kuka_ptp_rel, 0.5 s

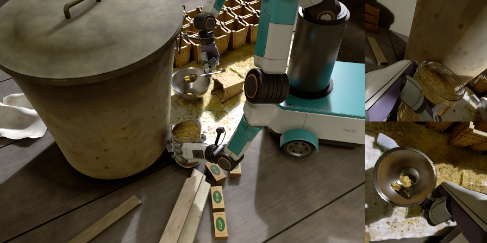R joints 60 38 -92 84 62 -46 131, 401 -82 141, -23 78 -58, 0 -60 -80, 0, tips 15 41 121, 24 53 121, 6 55 122, -8 29 64, -17 31 56. L joints 25 36 -59 41 40 54 81, 420 290 126, 42 -80 -43, -88 -47 0, 93, tips 11 16 119, 22 -114 112, 4 -102 123, -12 -97 119, -28 -112 91. Torso joints 6. Camera 185 1193 1204, 18 -67 -72, -98 -21 -4

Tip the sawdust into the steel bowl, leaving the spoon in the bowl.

R: PTP_REL {A1 4.52, A2 -8.34, A3 -4.87, A4 -2.68, A5 -10.06, A6 -18.86, A7 9.67}
L: PTP_REL {A1 -0.21, A2 0.22, A3 0.17, A4 0.45, A5 0.13, A6 -0.09, A7 -0.19}
